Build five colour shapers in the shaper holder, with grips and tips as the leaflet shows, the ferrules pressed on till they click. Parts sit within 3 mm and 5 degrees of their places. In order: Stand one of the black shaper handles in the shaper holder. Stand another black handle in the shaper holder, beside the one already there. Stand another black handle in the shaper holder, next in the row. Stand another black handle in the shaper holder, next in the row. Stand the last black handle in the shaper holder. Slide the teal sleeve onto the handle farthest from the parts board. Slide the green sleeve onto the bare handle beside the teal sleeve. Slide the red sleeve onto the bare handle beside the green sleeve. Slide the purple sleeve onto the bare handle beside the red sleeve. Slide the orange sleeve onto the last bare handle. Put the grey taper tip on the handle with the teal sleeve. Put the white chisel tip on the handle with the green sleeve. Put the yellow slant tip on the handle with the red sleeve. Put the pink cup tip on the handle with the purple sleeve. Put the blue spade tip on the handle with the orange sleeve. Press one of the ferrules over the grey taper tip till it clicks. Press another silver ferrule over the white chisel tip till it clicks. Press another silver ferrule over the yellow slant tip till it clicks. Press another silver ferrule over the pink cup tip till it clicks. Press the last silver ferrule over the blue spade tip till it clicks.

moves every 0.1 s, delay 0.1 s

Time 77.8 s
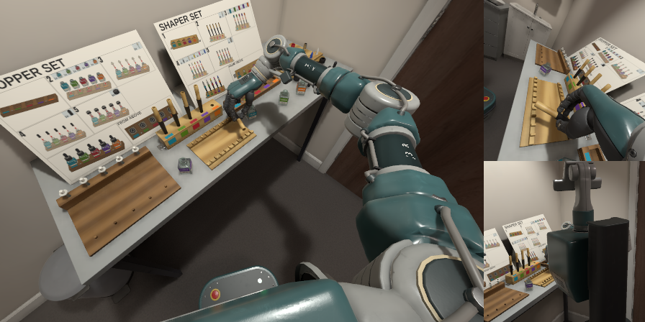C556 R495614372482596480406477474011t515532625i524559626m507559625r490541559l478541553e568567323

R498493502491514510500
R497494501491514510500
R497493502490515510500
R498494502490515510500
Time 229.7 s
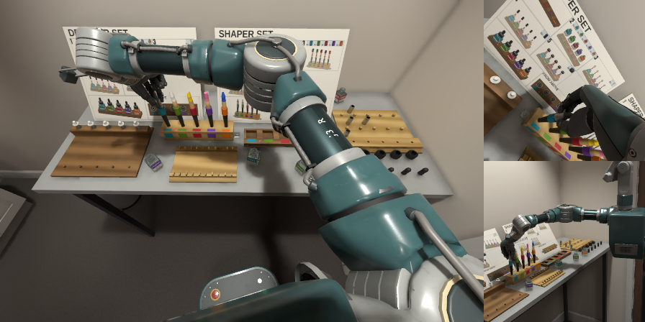C556 R436596368519598503488499599008t514534625i523558625m506557624r490543556l478542551e512548326

R500492499
R500493498
R500496498
hold
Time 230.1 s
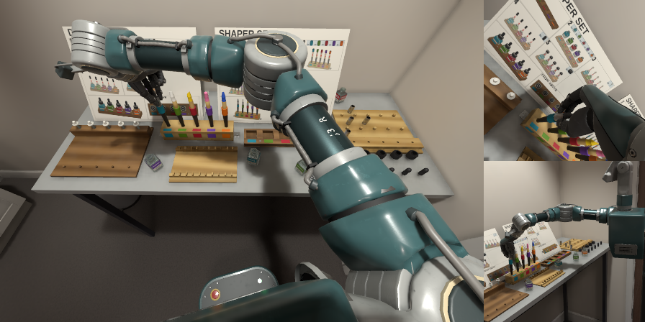C556 R436593367519598503488499599008t514534625i523558625m506557625r490543556l478542551e513547325

hold
hold
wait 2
R501500499
hold
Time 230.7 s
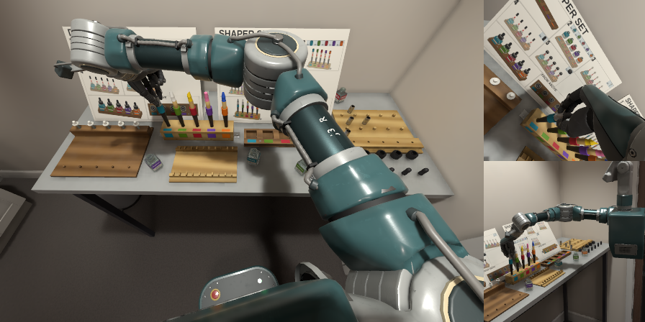C556 R436593367519598503488499599008t514534625i523558625m506557625r490543556l478542551e513546326

hold
hold
R500504498
R500507498t502512496i499494498m500497499
R500507499t501504499i500498500m500499500
